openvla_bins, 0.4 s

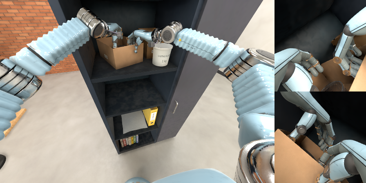R -22 -264 564, -27 50 82, -65 -73 23, 26, tips 16 68 126, 25 111 127, 6 111 127, -11 112 122, -27 114 106. L -117 -300 562, 6 46 89, -13 88 -45, 101, tips 16 -30 127, 25 -148 127, 6 -148 127, -11 -149 122, -28 -151 106. Camera 1579, 0 -75 -66

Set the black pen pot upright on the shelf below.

128 128 128 128 128 128 31 128 131 128 128 122 128 128 122 128 128 122 128 128 122 128 129 150 154 124 125 128 239 128 128 128 128 128 128 128 128 128 128 128 128 128 128 128
